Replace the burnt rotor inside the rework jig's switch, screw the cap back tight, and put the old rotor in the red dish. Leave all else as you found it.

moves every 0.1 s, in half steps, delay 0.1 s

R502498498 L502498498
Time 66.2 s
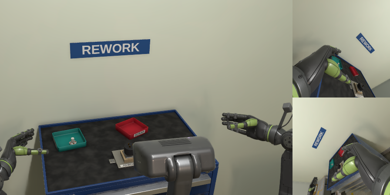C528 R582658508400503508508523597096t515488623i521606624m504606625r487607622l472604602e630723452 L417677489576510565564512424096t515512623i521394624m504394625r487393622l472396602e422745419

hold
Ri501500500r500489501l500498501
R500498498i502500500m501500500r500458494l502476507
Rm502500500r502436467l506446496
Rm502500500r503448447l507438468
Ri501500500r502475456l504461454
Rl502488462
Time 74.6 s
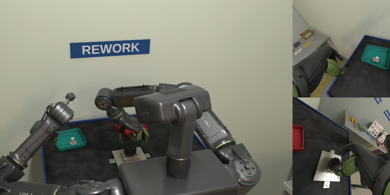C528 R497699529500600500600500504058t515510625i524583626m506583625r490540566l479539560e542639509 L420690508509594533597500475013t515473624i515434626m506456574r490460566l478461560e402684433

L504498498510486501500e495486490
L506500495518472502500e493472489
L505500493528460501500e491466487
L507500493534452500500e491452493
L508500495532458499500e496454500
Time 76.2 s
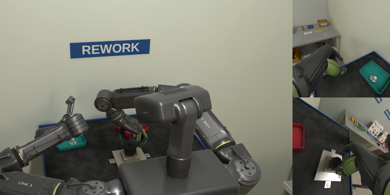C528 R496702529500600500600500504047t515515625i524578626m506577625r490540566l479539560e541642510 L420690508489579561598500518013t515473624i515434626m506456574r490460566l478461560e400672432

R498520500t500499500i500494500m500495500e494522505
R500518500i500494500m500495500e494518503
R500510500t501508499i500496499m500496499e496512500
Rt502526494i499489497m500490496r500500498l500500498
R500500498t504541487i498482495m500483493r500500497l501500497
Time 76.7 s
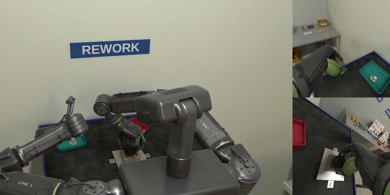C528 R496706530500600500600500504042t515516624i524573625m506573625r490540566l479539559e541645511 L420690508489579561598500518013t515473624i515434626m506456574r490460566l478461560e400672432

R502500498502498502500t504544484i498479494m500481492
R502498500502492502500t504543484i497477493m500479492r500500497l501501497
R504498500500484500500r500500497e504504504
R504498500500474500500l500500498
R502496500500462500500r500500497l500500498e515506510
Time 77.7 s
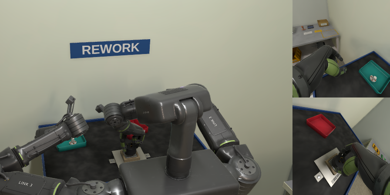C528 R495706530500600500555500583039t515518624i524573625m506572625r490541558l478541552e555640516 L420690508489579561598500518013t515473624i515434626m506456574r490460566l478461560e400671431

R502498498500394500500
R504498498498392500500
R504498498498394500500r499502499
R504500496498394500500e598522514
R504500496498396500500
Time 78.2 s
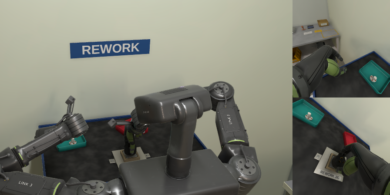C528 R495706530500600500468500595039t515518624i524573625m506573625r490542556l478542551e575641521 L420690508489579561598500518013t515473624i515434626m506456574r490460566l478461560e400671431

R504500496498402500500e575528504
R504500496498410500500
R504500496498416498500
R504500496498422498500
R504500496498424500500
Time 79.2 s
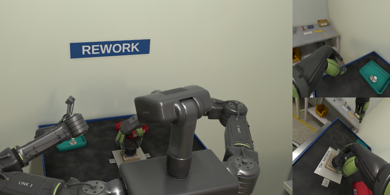C528 R495706530500600500412500453039t514518624i524573625m506573625r489543556l478542551e587664525 L420690508489579561598500518013t515473624i515434626m506456574r490460566l478461560e400672431

R504498500500394500500t505542484m499478492
R502498500500394500500e393504494
R502498500500392500500
R502498500502396500500
R504498500502416498500e415474473
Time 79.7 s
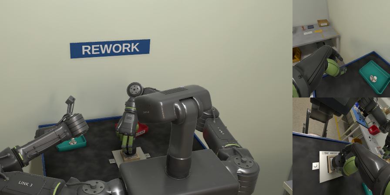C528 R495706530499600499483499401039t515518624i524573625m505572625r489543556l478542551e565666524 L420690508489579561598500518013t515473624i515434626m506456574r490460566l478461560e400671431

R504498500502438498500
R504496500502468500500
R504496500502490500500
R504498500
hold
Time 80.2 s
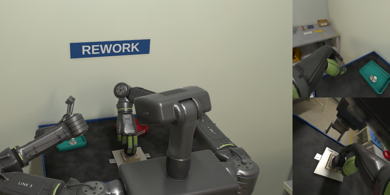C528 R495706529500600499521499402039t516518624i524573625m504572625r489543556l478542551e551663520 L420690508489579561598500518013t515473624i515434626m506456574r490460566l478461560e400672432

Rt502531491i498483496m501485495
R504498500502504500500t500509499i499495499m500495499
R504498500502506500500t500499500i500501500m500501500
R504498500500510500500t500497500i500503500m500503500
R504498500500518500500t500495499i500505500m500505500e513498505
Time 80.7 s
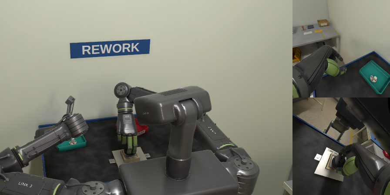C528 R495706529500600500518500402043t515516624i524575625m504574625r489543556l478542551e552663520 L420690507489579561598500518013t515473624i515434626m506456574r490460566l478461560e400672431

R504498498500536502500i500506500m501506500r500499502l500499501
R504498498502558502500t500499500i500504500r500498506l501498506
R504500498500582500500i499500500m501501500r500498504l501498504e581502519
R504500498500598500500t500502501i500498500m501499500r500499507l501498504
R504498498500602502500t500502500l500499504e604494511
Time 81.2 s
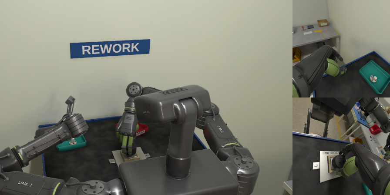C528 R496706530501600501456501410051t515513624i523579625m506579625r490541561l478539555e571663525 L420690508489579561598500518013t515473624i515434626m506456574r490460566l478461560e400671431

R504498496500602502500r500499505
R504498496500602502500t500501500r500500502e592472494
R502498498500600502500r500500501l501501501
R502498498500590502500e549442485
R502498498500578500500
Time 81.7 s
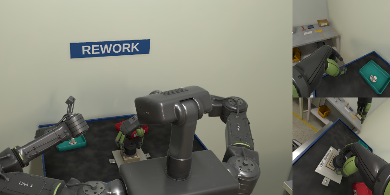C528 R496706530500600500403500474048t515515624i524578625m506579625r490540566l478539559e590657524 L420690507489579561598500518013t515473624i515434626m506456574r490460566l478461560e400672431

R502498500500574500500
R502500500500574500500e498430478
R502498498500572502500
R504498498502572500500e477462488
R504498500502578500500e473506507
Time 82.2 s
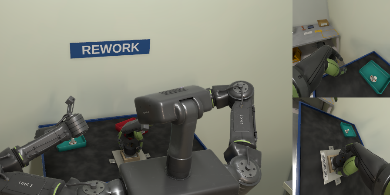C528 R496706529500600500409500541049t515515624i524579625m506579625r490541566l479539559e592639519 L420690507489579561598500518013t515473624i515434626m506456574r490460566l478461560e400672431

R502496502500586502500e457516511
R502498502500594502500
R502498500502600500500
R500496498502604500500e402478486
R500496498500604500500
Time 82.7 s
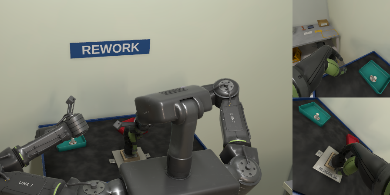C528 R496706530500600500472500596048t515515624i524578625m506579625r490541566l479539559e578637519 L420690508489579561598500518013t515473624i515434626m506456574r490460566l478461560e400672431

R502498498500604500500
R504498498500604500500e409506480
R504498500502604500500
R502498498502604500500e428540490
R500498498500604502500e442568502
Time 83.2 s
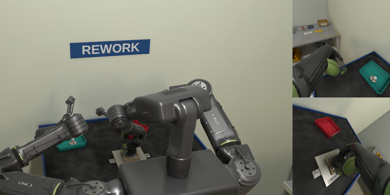C528 R496706530500600501565500576049t515514624i524578625m506579625r490541566l479539559e554637514 L420690508489579561598500518013t515473624i515434626m506456574r490460566l478461560e400672432

R502498500500602500500t500501500e449546493
R504500500500586500500e456508481
R504498498500566500500e468494479
R504496498500538500500
R504496498502514500500
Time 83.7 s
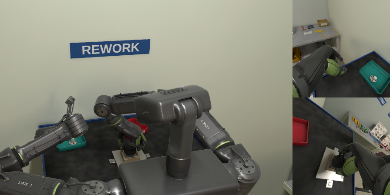C528 R496706529500600500600500505048t515515624i524578625m506579625r490541566l479539559e541645511 L420690507489579561598500518013t515473624i515434626m506456574r490460566l478461560e400672432

hold
hold
R502498500500496502500i500496500m500496500
R502498500500494502500i500495500m500495500
R504498500500496500500i500495500m500495500
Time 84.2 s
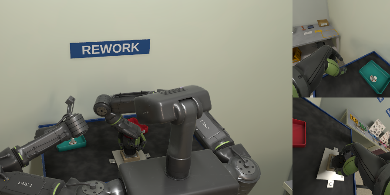C528 R495706529500600501600500505046t515515624i524577625m506577625r490541566l479539559e541645511 L420690508489579561598500518013t515473624i515434626m506456574r490460566l478461560e400672432

Ri500495500m500495500
Ri500501500m500495500
R502498498500496500500t500504500i500498500m500499500
R502496498500484500500t501514498i499495499m500496498r500500498l500500499
R502494498498466500500t502523496i499490498m500492497r500500497l500500497e511502507
R504496500498434500500t501524495i499488497m500489496e530512521
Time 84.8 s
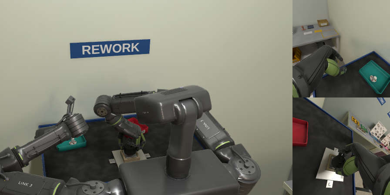C528 R496706529500600500599500512043t515516624i524574626m506573626r490541565l479539559e542644511 L420690508489579561598500518013t515473624i515434626m506456574r490460566l478461560e400672432

R504496500500408502500t501524495i499486497m500488496r500500497
R504496498500396502500m500488496r500500497l501501498e549458507
R504496498500394500500l501501498e557448502
R504496498500394498500r500500497l501501498
R502498498500394500500l500500498
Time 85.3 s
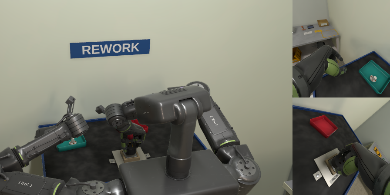C528 R496706530500600500558500581040t515517624i524573625m506572625r490541561l479540555e554639515 L420690508489579561598500518013t515473624i515434626m506456574r490460566l478461560e400672432

R502498498498392500500r500501497l500500498
R504498496498392500500
R504498496498394500500r500501498l500501498
R504498496498396500500e592524510
R503498494498402500500
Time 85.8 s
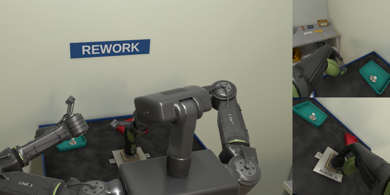C528 R495706530500600500452500588040t515517624i525573625m506572625r490541557l478541552e584642521 L420690508489579561598500518013t515473624i515434626m506456574r490460566l478461560e400672431

R503498494498410500500r500501499l500501499
R504500496498416500500
R506500495496420498500
R504500496496422498500
R504500498496422498500
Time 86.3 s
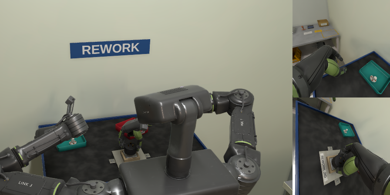C528 R495705530500600501405499531040t514518624i525573625m506573625r490542556l478542551e594649522 L420690508489579561598500518013t515473624i515434626m506456574r490460566l478461560e400672431

R506500497496422498500
R506500497498420498500
R504498498498408498500
R504498500496398498500
R504498500496394498500
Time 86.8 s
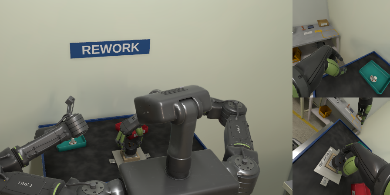C528 R495705530500600502415501447040t515518624i525573625m506573625r490542556l478542551e583664526 L420690507489579561598500518013t515473624i515434626m506456574r490460566l478461560e400672431

R504498500498392498500e389506496
R504498500500390498500
R504498498500394500500
R504498498500412500500e407484476
R504496498500436498500t503524495i498487497r500501500e437472475
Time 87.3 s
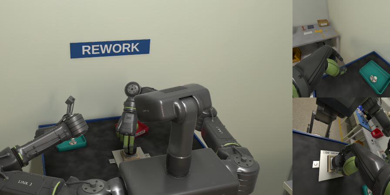C528 R495706529499600500499500400040t515517624i525573625m506572625r490542556l478542551e556664522 L420690508489579561598500518013t515473624i515434626m506456574r490460566l478461560e400671431

R506496499502466498500
R504496500502488500500
hold
hold
R504498498500504500500t502518497i499490498m500491498
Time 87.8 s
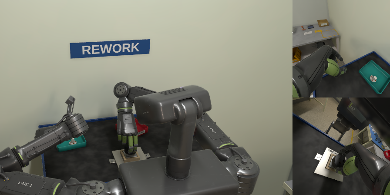C528 R496706530500600500522500402040t515517625i524573625m506572625r490543556l478542551e552662520 L420690508489579561598500518013t515473624i515434626m506456574r490460566l478461560e400672432

R504498498500510500500t501506499i499497499m500497499
R504498498500532500500t500499500i500501500m500501500
R504498498500556500500t500497500i500503500m500503500
R506498499502580502500t501497500i500504500m500504500e579500522
R504498500502598502500
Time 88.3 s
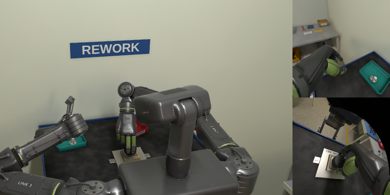C528 R495706529500600500498500400045t514515625i524575625m506574625r490543556l478542551e558663522 L420690508489579561598500518013t515473624i515434626m506456574r490460566l478461560e400672431

R504498498500604502500
R504498496498606502500e605486505
R502500498500606502500
R502498498500604502500r500499502l500499501
R502498498500596502500e561440483
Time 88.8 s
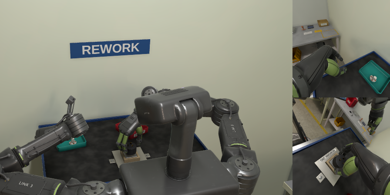C528 R496706530501600501412501453050t516513625i524578625m507578625r490543556l478542551e589657524 L420690508489579561598500518013t515473624i515434626m506456574r490460566l478461560e400672431

R504498498500584502500t500501500
R504498498500578502500l501500501
R504500498500572500500e498430478
R502498500500570500500
R502500500500570500500e478460486
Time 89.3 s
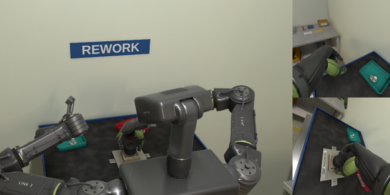C528 R496706529500600500404500526049t516514625i524578625m507579625r490542558l478541552e592638519 L420690508489579561598500518013t515473624i515434626m506456574r490460566l478461560e400671431

R504500500500576500500e476502503
R502496500502580502500e467514510
R502496500502588502500
R502498500500598500500
R502496498500604500500e404474486
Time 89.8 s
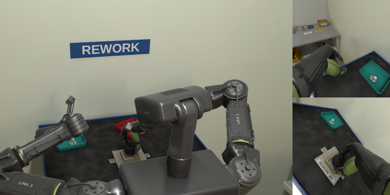C528 R496706530500600500441500581049t516514625i524578625m506578625r490542558l478541552e584637519 L420690508489579561598500518013t515473624i515434626m506456574r490460566l478461560e400672431

R500496498502606500500r500500502l500499502
R502498500502606500500m500501500l500498503
R502500500500606500500t499501500e407504480
R504498498500606500500r500500502l501498503
R502498498500604500500l501499503e426534488
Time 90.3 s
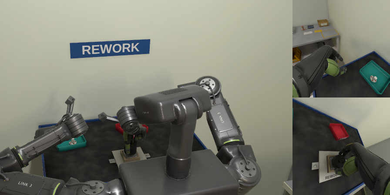C528 R496706530500600500535500594049t516514625i524578625m506578625r490542560l478539555e559634515 L420690507489579561598500518013t515473624i515434626m506456574r490460566l478461560e400671431

R500498498500604502500t500501500r500500502l500500502e440570504
R502498498500604500500r500500502l500500502
R506500497500592500500e454524487
R504498498502572500500r499500502l500500502e464498480
R502496498502546500500
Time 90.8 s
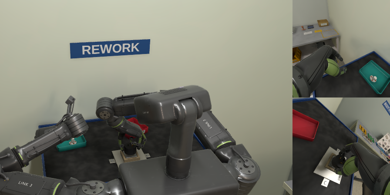C528 R496706529500600500597500524048t515515625i524578625m506578625r490542563l479538558e544645513 L420690508489579561598500518013t515473624i515434626m506456574r490460566l478461560e400672432

Rr500499501e489500493
Rr500499501
hold
Rt500501500i500499500m500499500r500499501
R504498500t500505500i500495500m500495500r500499501
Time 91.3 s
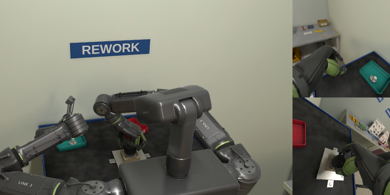C528 R495706529500600500600500504048t515515625i524578625m507578625r490541565l478539559e541645511 L420690508489579561598500518013t515473624i515434626m506456574r490460566l478461560e400671432

R504498500500496500500
Rt500501500i500495500m500495500
Rt500501500i499500500m499500500
Rt501511498i499496499m500496499r500500499l501501499
R502498498500498500500t502520496i499492499m500493498r500500497l501501497
R504498498500490500500t502525494i499489498m500490497
